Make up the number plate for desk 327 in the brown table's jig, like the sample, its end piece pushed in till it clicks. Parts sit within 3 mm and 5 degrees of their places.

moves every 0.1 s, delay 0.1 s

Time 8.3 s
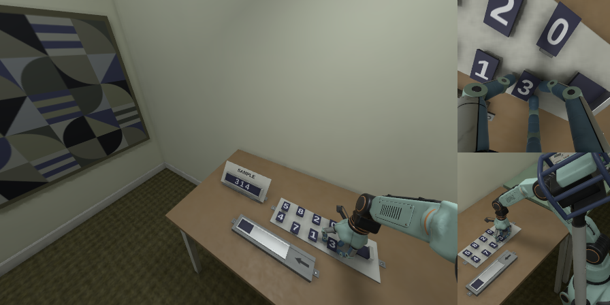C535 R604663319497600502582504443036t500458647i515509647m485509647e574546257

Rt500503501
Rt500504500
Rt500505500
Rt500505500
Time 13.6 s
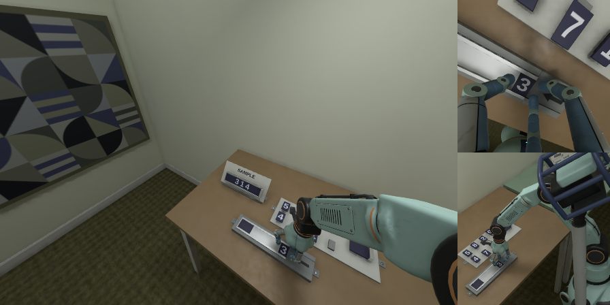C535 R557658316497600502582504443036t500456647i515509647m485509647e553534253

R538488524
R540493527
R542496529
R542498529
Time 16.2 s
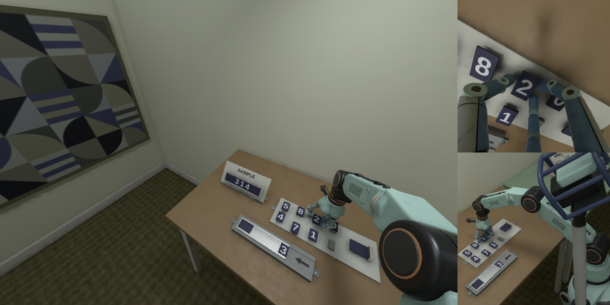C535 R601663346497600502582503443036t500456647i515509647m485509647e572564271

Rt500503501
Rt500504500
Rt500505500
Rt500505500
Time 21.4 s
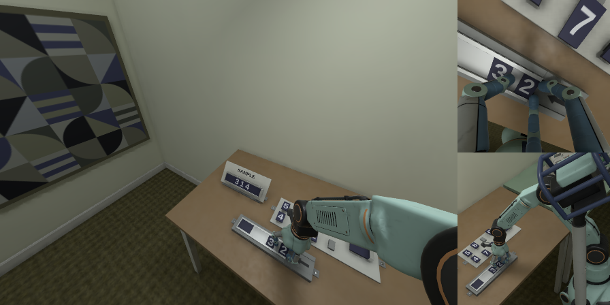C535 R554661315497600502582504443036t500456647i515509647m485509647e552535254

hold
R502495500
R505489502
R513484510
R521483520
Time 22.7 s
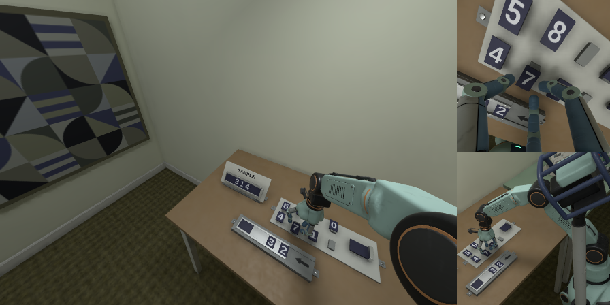C535 R573656336497600501583503444036t500456647i515509647m485509647e560546263

hold
hold
R499506499
R500513499500501500500
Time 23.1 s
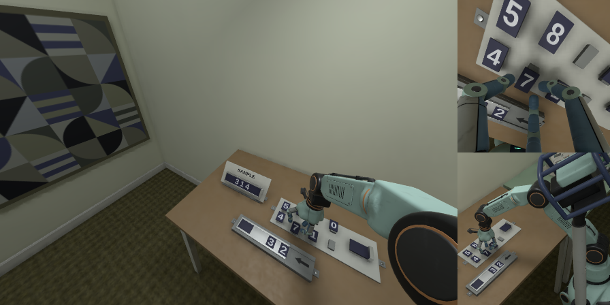C535 R574657336497600502583503444036t500456647i515509647m485509647e560546264

R500515499
R500512500
R499507500
hold
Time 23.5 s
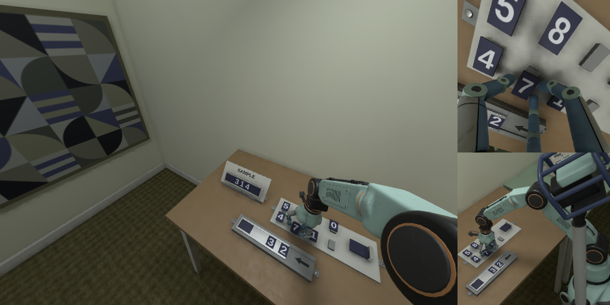C535 R573662336497600502582503443036t500456647i515509647m485509647e560549265

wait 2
Rt500503501
hold
Rt500503501
Rt500505500
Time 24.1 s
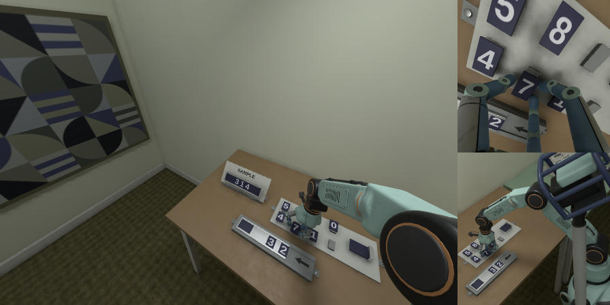C535 R573662336497600502582503443035t500458648i515509647m485509647e560549266

Rt500505500
Rt500505500
Rt500505500
Rt500506499i500499499m500499499
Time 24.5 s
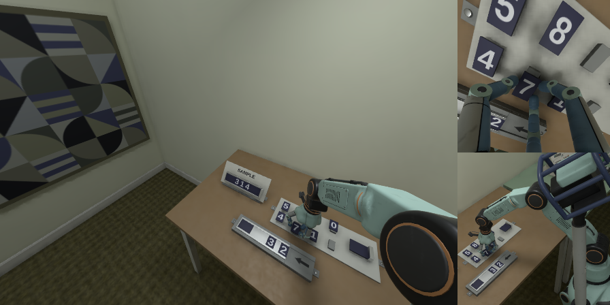C535 R573662336497600502582503443032t500463648i515509647m485509647e560549266

Rt500505499i500498499m500498499
Ri500497499m500497499
Ri500496499m500496499
hold
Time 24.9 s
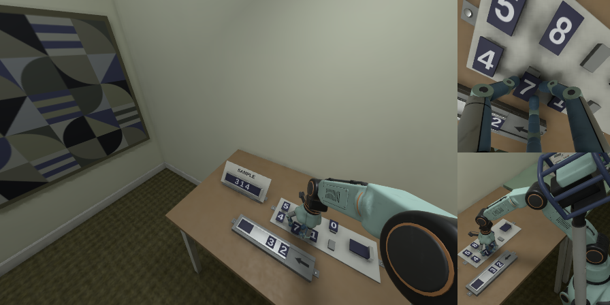C535 R573662336497600502582503443031t500465648i515509646m485509646e560549266

Ri499496500m501496500
R500495499
R500488496
R498481486
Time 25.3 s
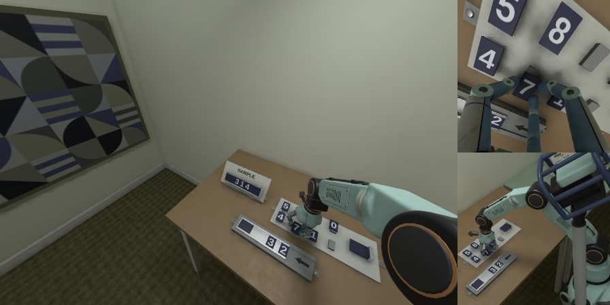C535 R573661336497600502582503443031t500464648i515509647m485509647e560548265

R496478475
R495482464
R494490457
R493499455
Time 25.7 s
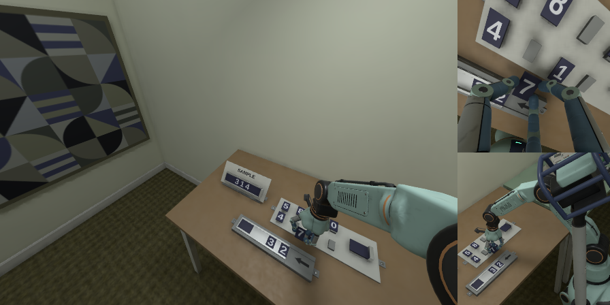C535 R572653323498600502582503443031t500464648i515509647m485509647e559538256

R493507457
R495515465
R497519475500500501500
R498517486
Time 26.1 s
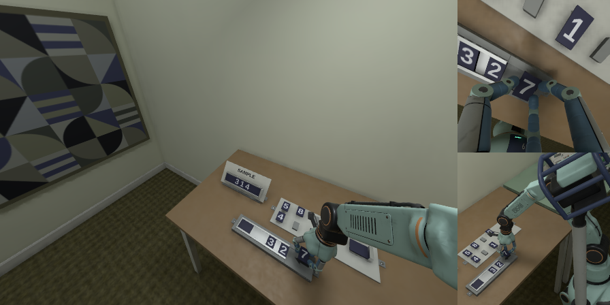C535 R569657307497600502582503443031t500464648i515509647m485508647e558531247

R499512495
R499507499
hold
R500500500
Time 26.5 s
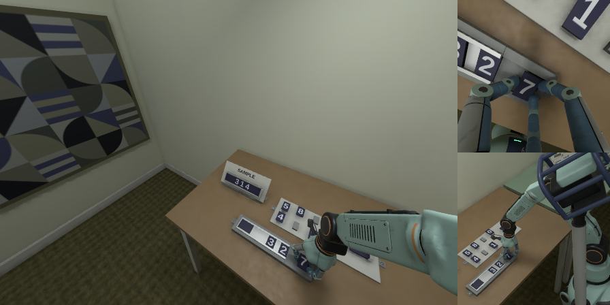C535 R569662304497600503582504443031t500464648i515509647m485508647e559532248

hold
Rt500495500i500500499m500500499
Ri501501500m499501500
Rt500494501m498501500
Rt500494500i501501500m499501500
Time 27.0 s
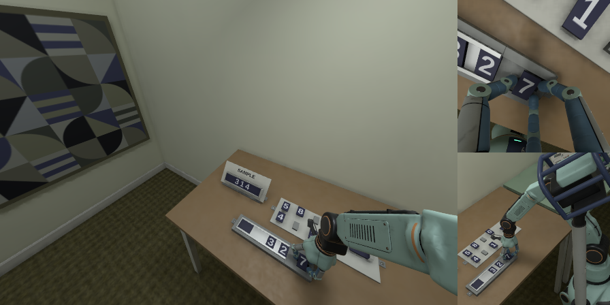C535 R569662304497600502582504443034t500460648i515509647m485509647e559532248

Rt500497499i500500499
Rt500498499i499500500m501499500
Rt500498499
Rt500498499
Rt500498499
hold
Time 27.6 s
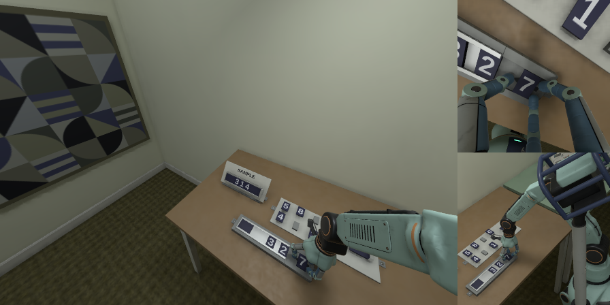C535 R569662304497600502582504443038t500454647i515509647m485508647e559532248

hold
hold
R497500502
R494500504
R489500508
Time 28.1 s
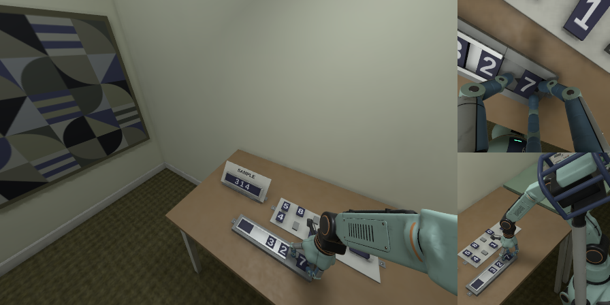C535 R568662305497600502582504443038t500453647i515509647m485508647e558532248

R484500511
R481500513
R481500514
R482500513
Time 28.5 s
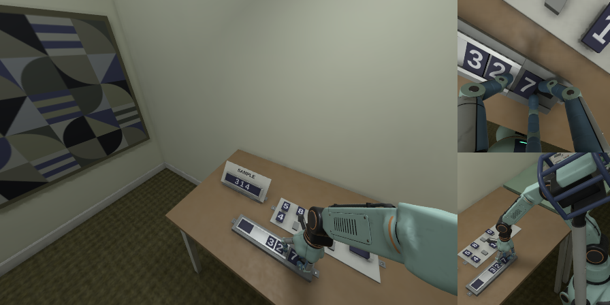C535 R561661310497600502582504443038t500453647i515509647m485508647e556533251

R484500511
R487499509
R492500506
R496500503
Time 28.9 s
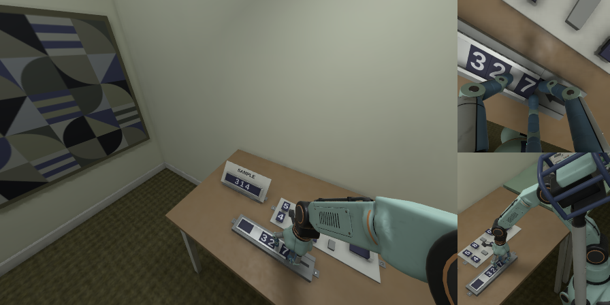C535 R554661314497600502582504443038t500453647i515509647m485508647e553534254

hold
hold
hold
R503494499t500512500i506503500m494504500
R508488498
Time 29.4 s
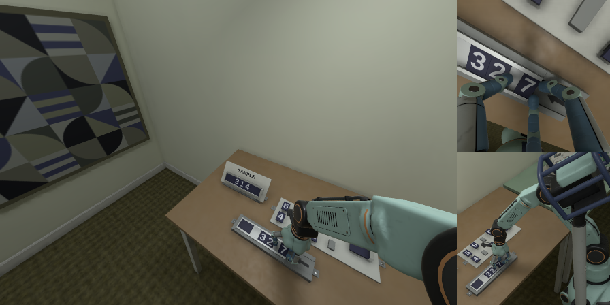C535 R554661315497600502582504443038t500453647i515509647m485508647e553534254

R521482497t500512500
R534480497t500513500
R544483497499501500500t500502499i499499499m502499499
R548488497t500504498i494496497m507496497
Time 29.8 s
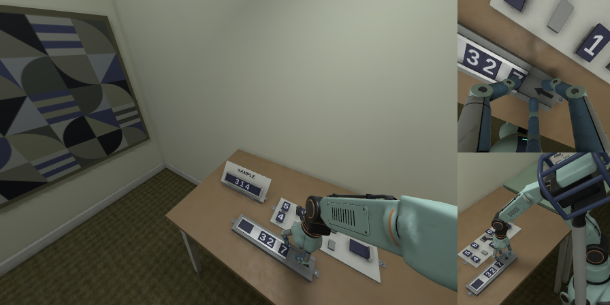C535 R563654314497600503582504443037t500468647i520512647m479512647e555531249

R549492498t500502499i499499499m501499499
R551495499t500508499i495497498m504497498
R551497499t500510498i492496497m507496497
R551498499t500510497i490494495m511494495
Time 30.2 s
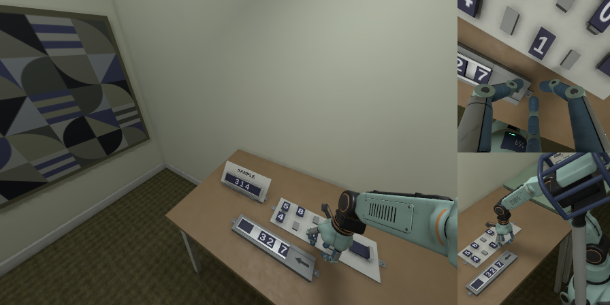C535 R584650313496600502582504443028t500473646i517510645m483510645e563533248

R552500499t500499501i506504502m494504502
R552501499t500496503
R552503499m490506504
R551504499
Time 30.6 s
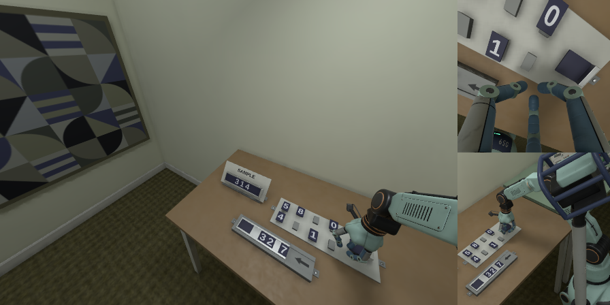C535 R606650312496600502582504443024t500478645i516510645m484510645e572538249

R549505499
R545505499
R531506500
R519506500
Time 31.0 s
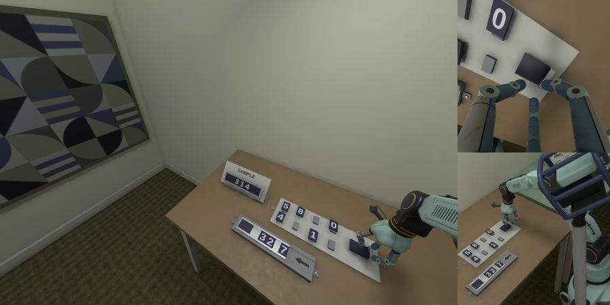C535 R628652312496600502582504443031t500476647i520512646m480512646e582546251

R508503500
hold
R500500500
hold
